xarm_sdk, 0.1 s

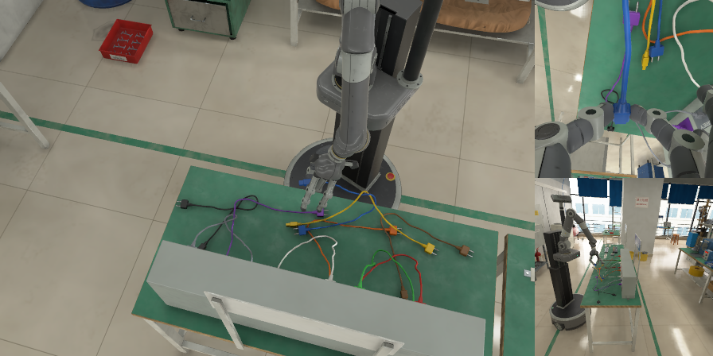R 427 98 1013, 29 -31 -91, 75 66 1, 14, tips 0 -23 174, 30 95 176, 0 15 178, -30 102 174. Base. Camera 1091 554 2471, -35 -35 -87, -64 77 -5
arm.set_servo_cartesian([427.1, 98.1, 1012.7, 179.1, 25.0, 130.7])
arm.set_gripper_position(80)
arm.move_thumb(0.0, -22.6, 174.3)
arm.move_index(30.3, 94.6, 176.2)
arm.move_middle(0.0, 15.0, 177.6)
arm.move_ring(-30.3, 101.8, 174.1)
base.move(0.0, 0.0, 0.0)

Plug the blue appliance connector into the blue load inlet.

arm.set_servo_cartesian([433.5, 123.0, 1012.7, 179.3, 25.3, 133.1])
arm.set_gripper_position(0)
arm.move_thumb(0.0, 11.7, 156.8)
arm.move_middle(0.0, -36.2, 141.6)
arm.move_ring(-30.3, 107.7, 170.0)
